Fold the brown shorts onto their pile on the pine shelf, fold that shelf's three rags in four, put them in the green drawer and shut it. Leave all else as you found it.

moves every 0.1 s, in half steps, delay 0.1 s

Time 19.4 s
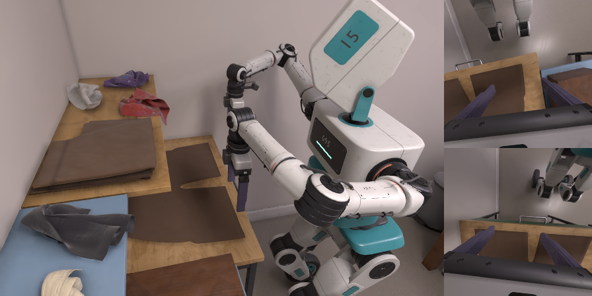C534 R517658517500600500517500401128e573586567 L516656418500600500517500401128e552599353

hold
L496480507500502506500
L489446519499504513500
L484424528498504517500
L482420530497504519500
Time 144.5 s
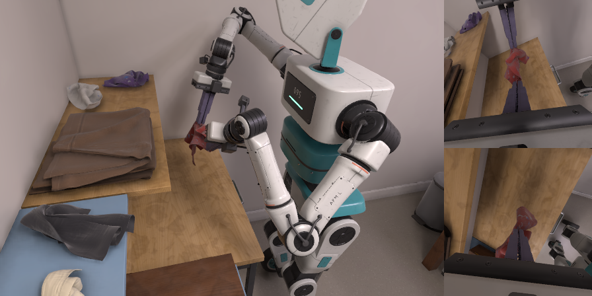C534 R484626480472595486586531541003e520551562 L494626440462568563592530523002e551641367

hold
hold
hold
hold
hold
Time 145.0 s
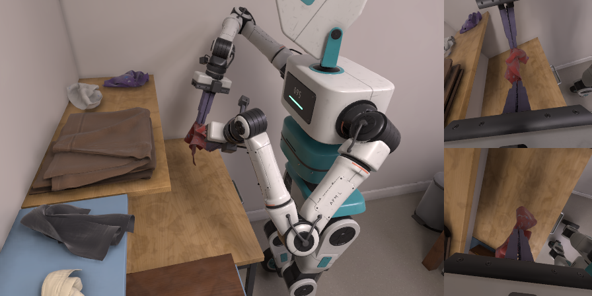C534 R484626480472595486586531541003e520551562 L494626440462568563592530523002e551641367

hold
hold
R499500502502500501527
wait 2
R500500503501498498500
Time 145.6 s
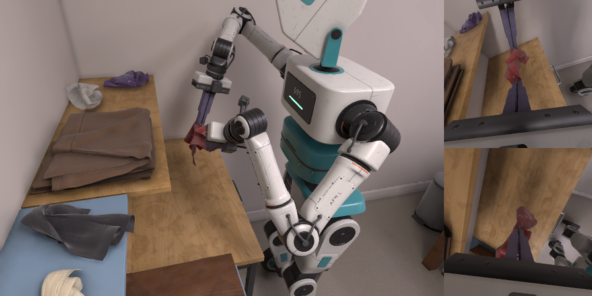C534 R484626479472595486585532541003e520551562 L494626440462568563592530523002e551641367

hold
hold
hold
hold
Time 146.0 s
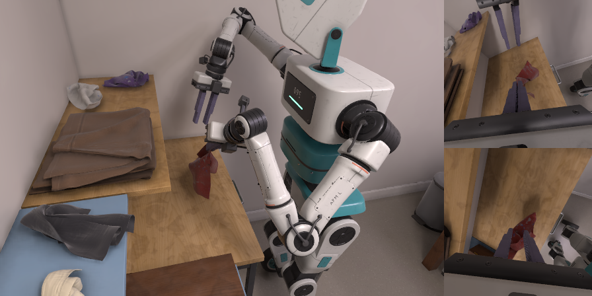C534 R484626480473595486585531542030e520552562 L494626440462568563592531523002e551641367

R498498499500500500520
hold
R500500500
hold
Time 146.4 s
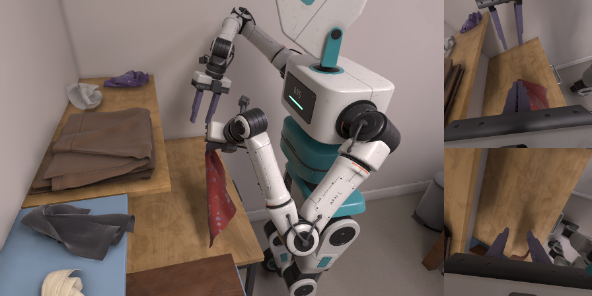C534 R484625480473595486585531542050e520551562 L494626440462568563592531523002e551641367

R498500506498500499500 L499490502501500498500e494490495
R497500516494498498500 L500472503e480470483
R497500521488496495500 L502460504500500497500e471456475
R497498524487496494500 L502458507501500496500e471452475
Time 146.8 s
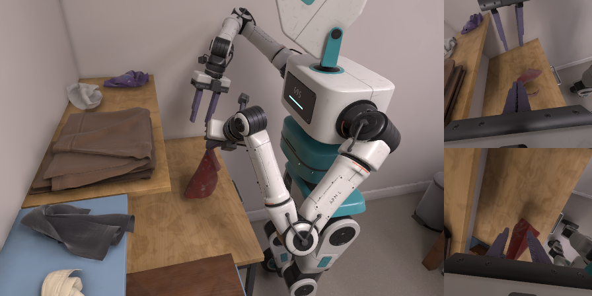C534 R483625481474595484585531542050e521553564 L494623440462568563592530523002e549638365

R496496523488496495500 L500458506e472454484
R496498520488496495500 L500456503503500497500e472458489
R496498520490496494500 L502456504501500496500e475454486
R496498523490496494500 L500456506501500496500e475452489
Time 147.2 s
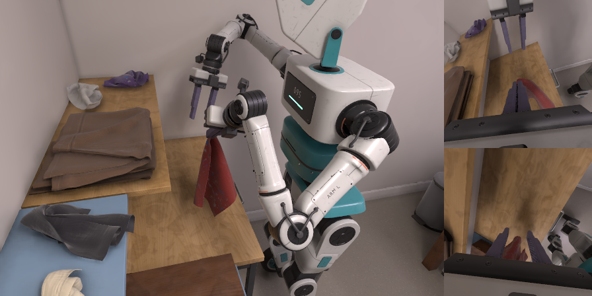C534 R483625487479594473585531542050e527561575 L494612441464568564593527523002e541625360

R497498524488496495500 L500458506501500496500e478456492
R497498524488496495500 L503458505503500497500e483452486
R498496517491496495500 L502466504503500497500e489458485
R499498507 Le495480493
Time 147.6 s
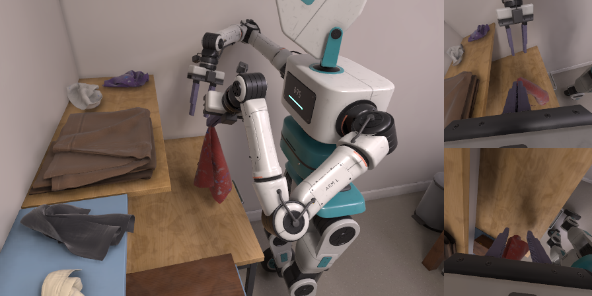C534 R482624492484592464585531542050e532567581 L494603442466569564594525524002e537615358

hold
L500500500
hold
hold
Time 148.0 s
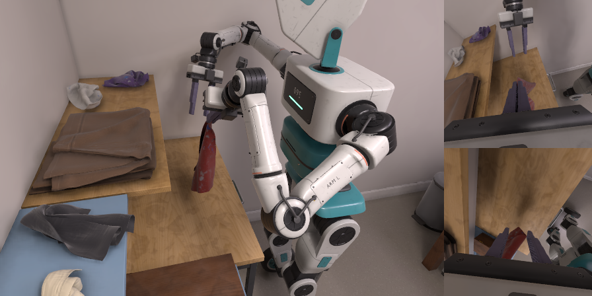C534 R482624492485592463585531542050e532567581 L494602442466569564594524524002e537615358

hold
hold
hold
hold
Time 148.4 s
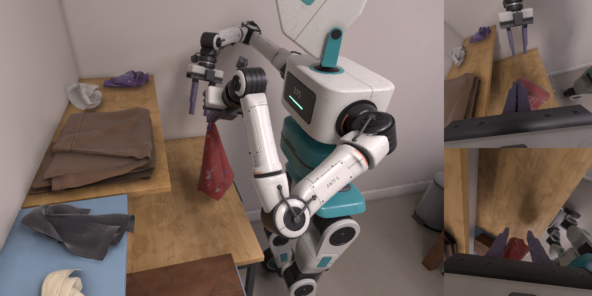C534 R482624492485592463585531542050e532567581 L494602442466569564594524524002e537615358

hold
hold
hold
hold
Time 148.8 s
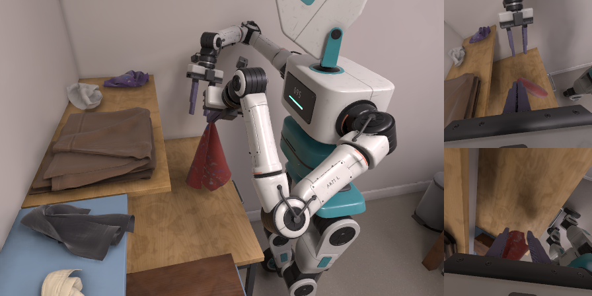C534 R482624492485592463585531542050e532567581 L494602442466569564594524524002e537615358

hold
hold
hold
hold
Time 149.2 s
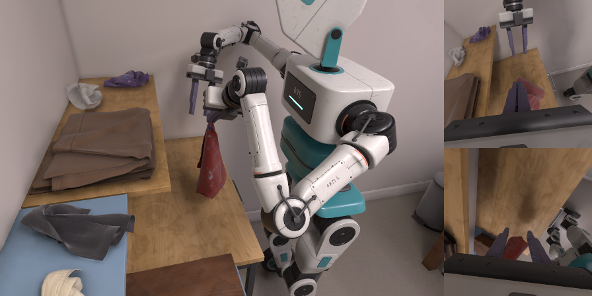C534 R482624492485592463585531542050e532567581 L494602442466569564594524524002e537615358

hold
hold
hold
hold
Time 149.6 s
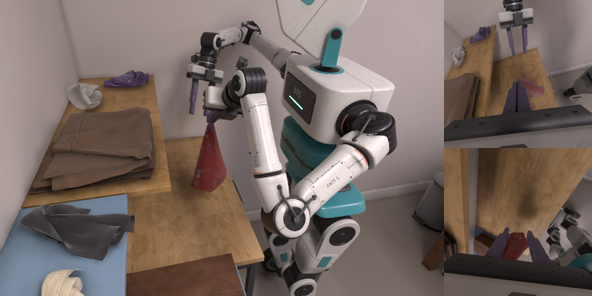C534 R482624492485592463585531542050e532567581 L494602442466569564594524524002e537615358

hold
hold
hold
hold
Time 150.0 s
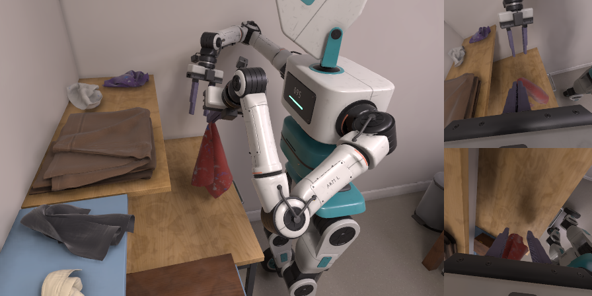C534 R482624492485592463585531542050e532567581 L494602442466569564594524524002e537615358

hold
hold
hold
hold
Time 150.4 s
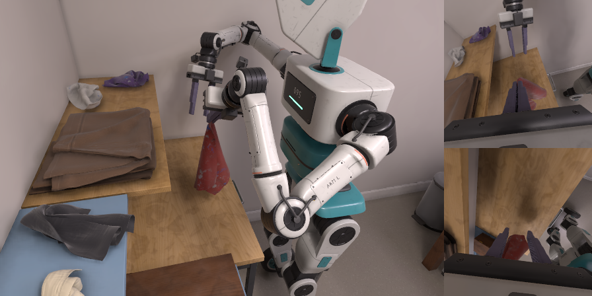C534 R482624492485592463585531542050e532567581 L494602442466569564594524524002e537615358

hold
hold
hold
hold
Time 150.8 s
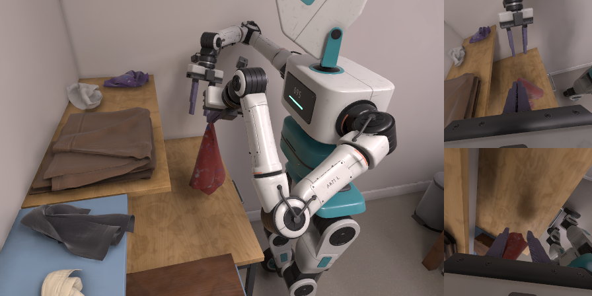C534 R482624492485592463585531542050e532567581 L494602442466569564594524524002e537615358

hold
hold
hold
hold
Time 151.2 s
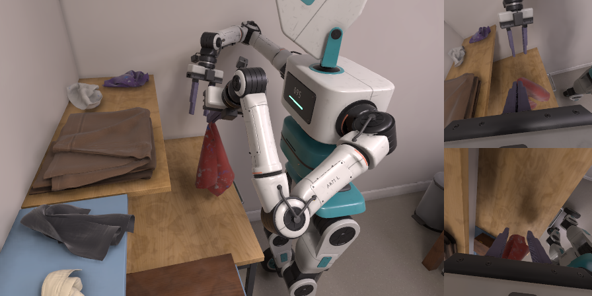C534 R482624492485592463585531542050e532567581 L494602442466569564594524524002e537615358

hold
hold
hold
hold
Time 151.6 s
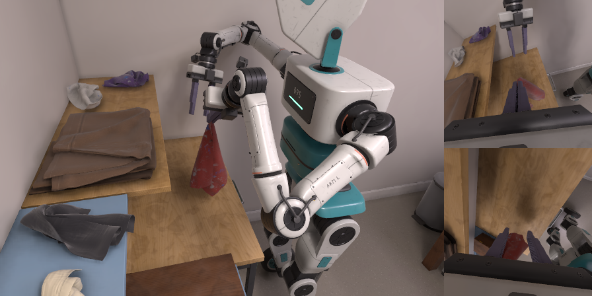C534 R482624492485592463585531542050e532567581 L494602442466569564594524524002e537615358

hold
hold
hold
hold
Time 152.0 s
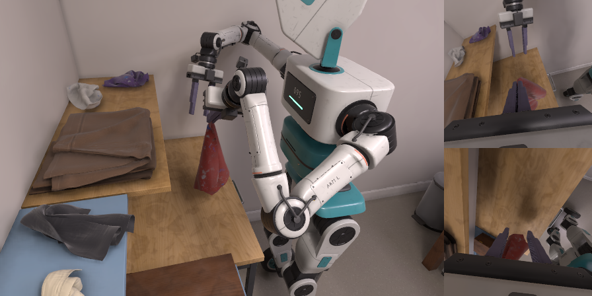C534 R482624492485592463585531542050e532567581 L494602442466569564594524524002e537615358

hold
hold
hold
hold
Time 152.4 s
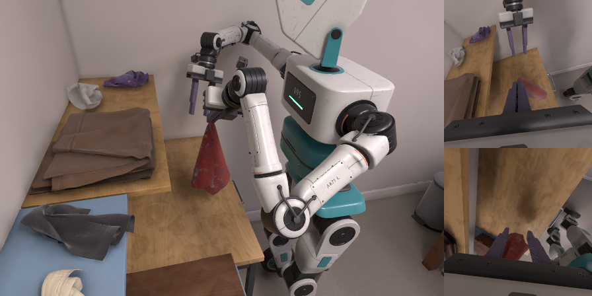C534 R482624492485592463585531542050e532567581 L494602442466569564594524524002e537615358

hold
hold
hold
hold
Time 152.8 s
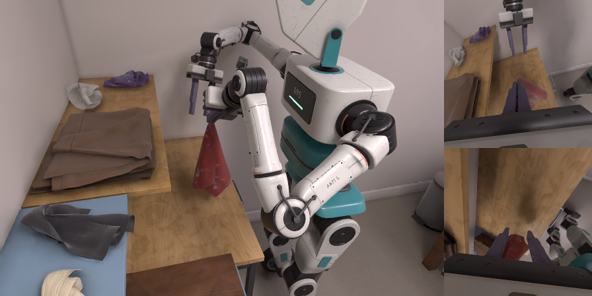C534 R482624492485592463585531542050e532567581 L494602442466569564594524524002e537615358

hold
hold
hold
hold
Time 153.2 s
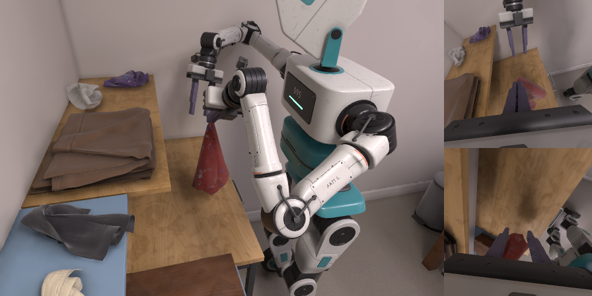C534 R482624492485592463585531542050e532567581 L494602442466569564594524524002e537615358

hold
hold
hold
hold
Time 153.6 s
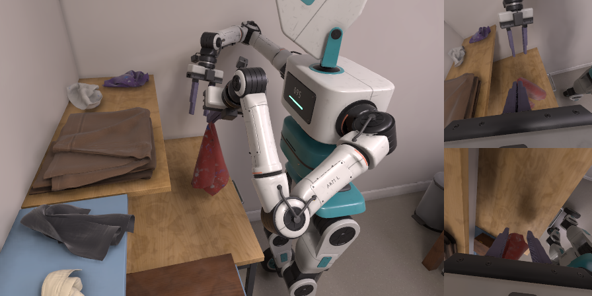C534 R482624492485592463585531542050e532567581 L494602442466569564594524524002e537615358

hold
hold
hold
hold
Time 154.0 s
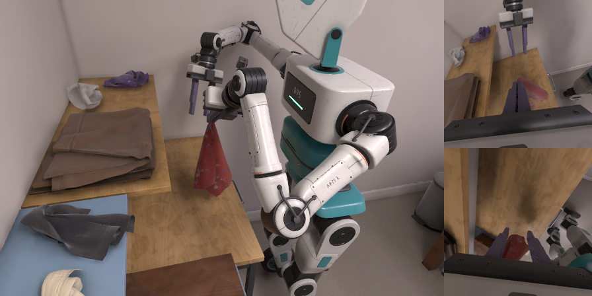C534 R482624492485592463585531542050e532567581 L494602442466569564594524524002e537615358

hold
hold
hold
hold
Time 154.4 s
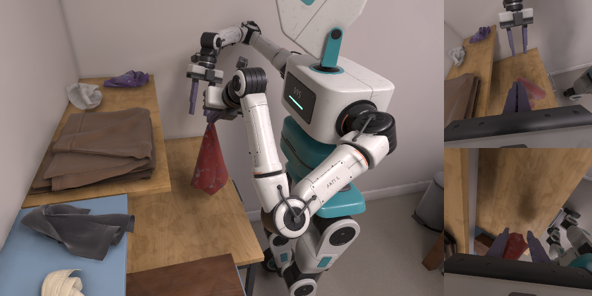C534 R482624492485592463585531542050e532567581 L494602442466569564594524524002e537615358

hold
hold
hold
hold
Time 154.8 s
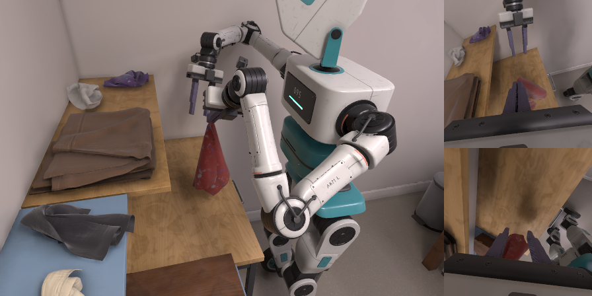C534 R482624492485592463585531542050e532567581 L494602442466569564594524524002e537615358

hold
hold
hold
hold
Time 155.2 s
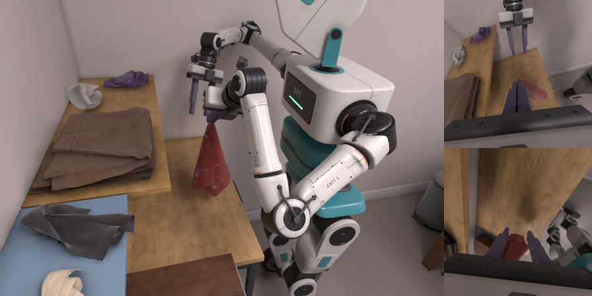C534 R482624492485592463585531542050e532567581 L494602442466569564594524524002e537615358

hold
hold
hold
hold
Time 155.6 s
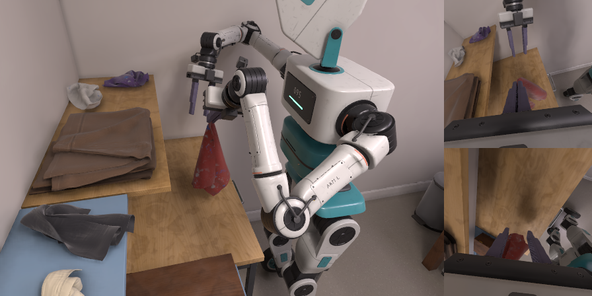C534 R482624492485592463585531542050e532567581 L494602442466569564594524524002e537615358

hold
hold
hold
hold
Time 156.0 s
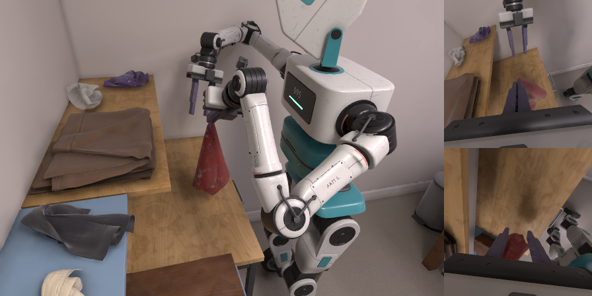C534 R482624492485592463585531542050e532567581 L494602442466569564594524524002e537615358

hold
hold
hold
hold
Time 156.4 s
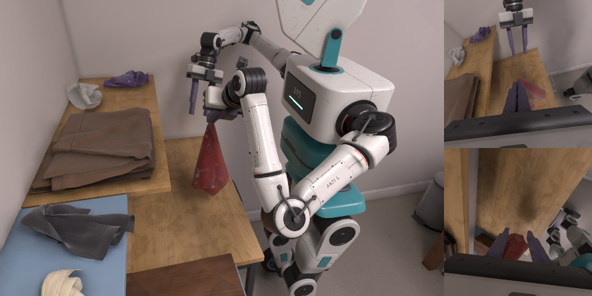C534 R482624492485592463585531542050e532567581 L494602442466569564594524524002e537615358

hold
hold
hold
hold
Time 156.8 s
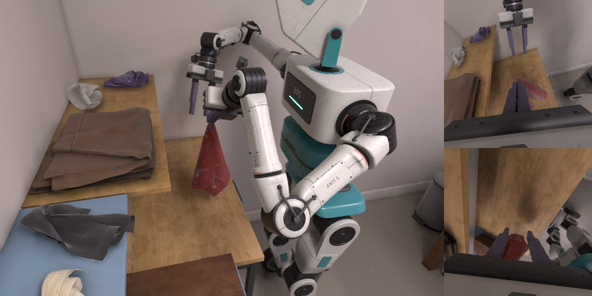C534 R482624492485592463585531542050e532567581 L494602442466569564594524524002e537615358

hold
hold
hold
hold
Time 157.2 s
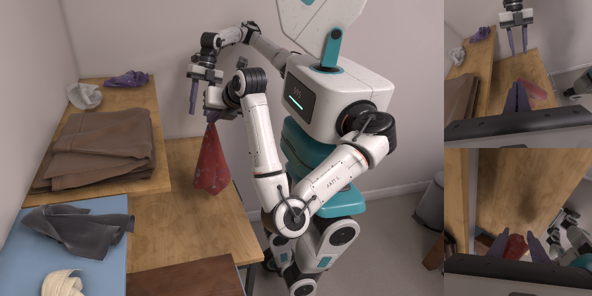C534 R482624492485592463585531542050e532567581 L494602442466569564594524524002e537615358

hold
hold
hold
hold
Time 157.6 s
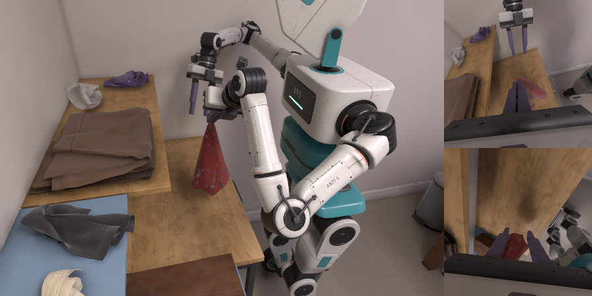C534 R482624492485592463585531542050e532567581 L494602442466569564594524524002e537615358

hold
hold
R505522476492498493500 L504504495496512499500
R511544451486496485500 L506510490494522498500
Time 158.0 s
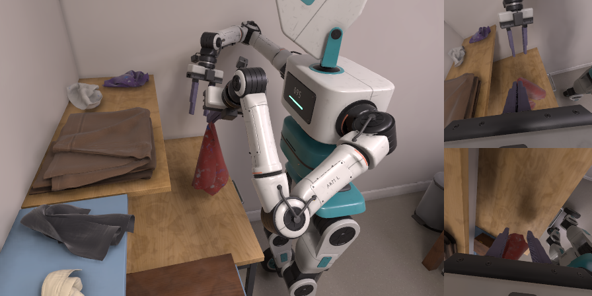C534 R482625492485592463585531542050e531568580 L495602442467569565594524523002e537615358

R513552445486494483500 L506512487493526496500
R512546450485494484500 L508512488493528496500e498488496
R511540460482494484500 L509510492493528496500e499480489
R510538467482494484500 L507510492493526496500e497480492
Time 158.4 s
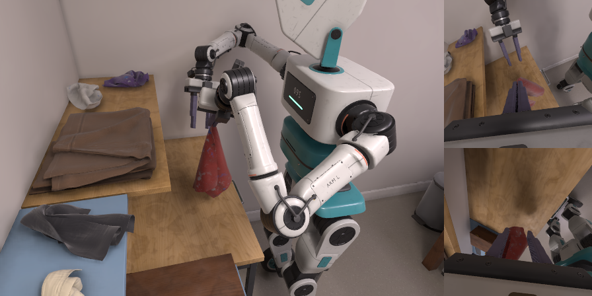C534 R485635480499588452587525543050e524571576 L496605440482573566597522502002e537612356

R511534472483494483500 L505510494494526498500e495476493
R511530475483494483500 L507510495494526495500e495474493
R510528477483494486500 L507508495493526496500e494470495
R510526479483494486500 L507508495494526498500e493468496
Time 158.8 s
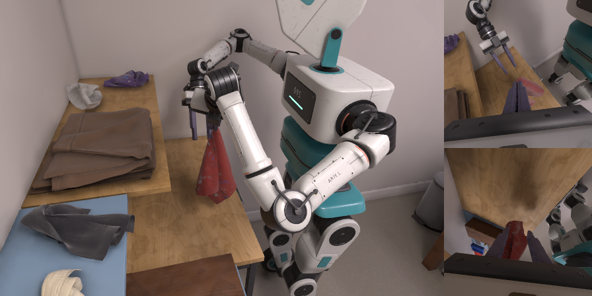C534 R487643474512580441588519544050e521576574 L498607439498577564596519481002e536606355

R510524482485494484500 L507508495494526498500e492470501
R509524484485494484500 L507508495493526496500e490468502
R509524484483494483500 L508508497493526496500e490464502
R510522485483494483500 L508508497493526496500e490466505
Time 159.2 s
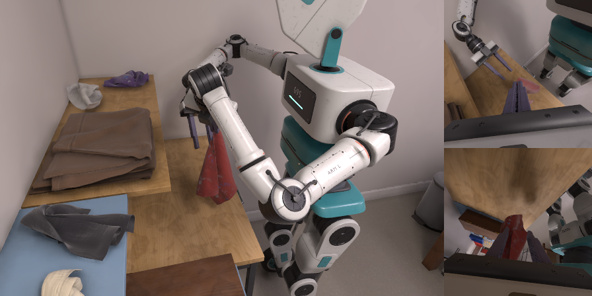C534 R489648470524570433588514546050e517583572 L499609438512580559591515461002e534599355

R510522485485494484500 L507508495494526498500e488470511
R510522485483494486500 L507508495494526498500e487466512
R509522487482494484500 L505508497493526496500e486464517
R509518487483494483500 L505508497493526496500e484468521
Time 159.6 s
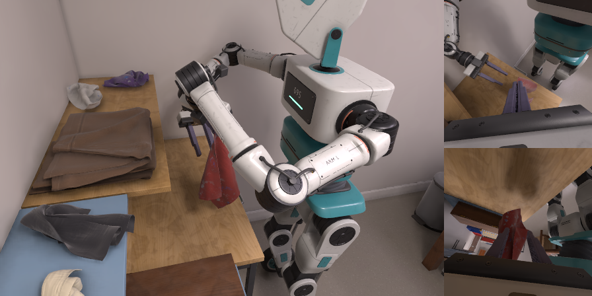C534 R491653467536557426587509549050e514591569 L501611437525582551581511443002e531592358

R509518487485494484500 L508508497493526496500e486466519
R508520488485494484500 L508508497494526498500e486470519
R509516489485494484500 L507506498494526498500e487472524
R509516489485494484500 L506508500493526496500e486470528
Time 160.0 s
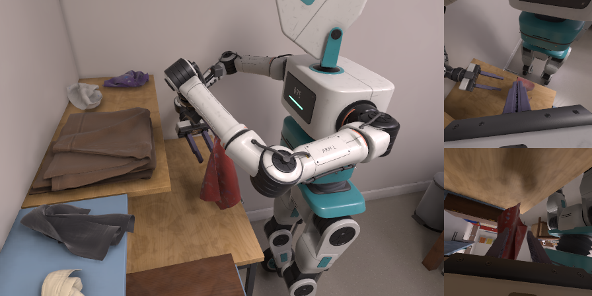C534 R493657464546543422585504553050e511599563 L502612436537583541568506427002e528585363

R508516491485494484500 L507508498493526496500e486466528
R507514492485494484500 L507506498494526498500e490468526
L504506498496516499500
R501504498497500497500 L500500500
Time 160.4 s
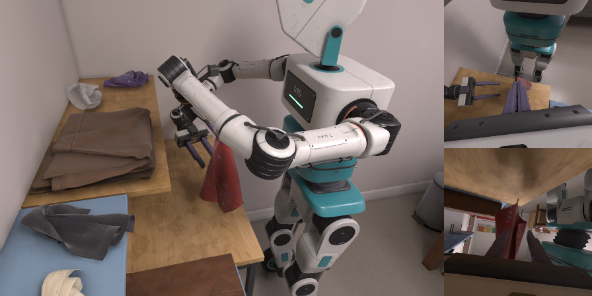C534 R495661462554528421583500556050e509606558 L504614436546584529553500416002e526580368

hold
hold
R500500500
hold
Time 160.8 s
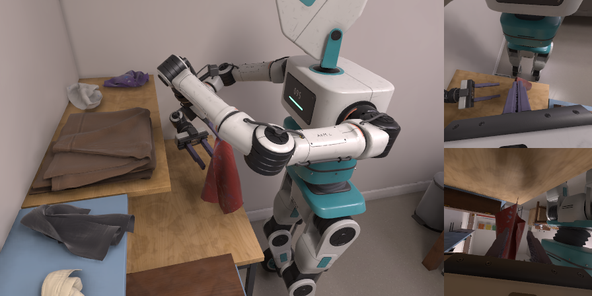C534 R495661462554527420583500556050e509606558 L504614436546584528553500415002e526579368

hold
hold
hold
hold
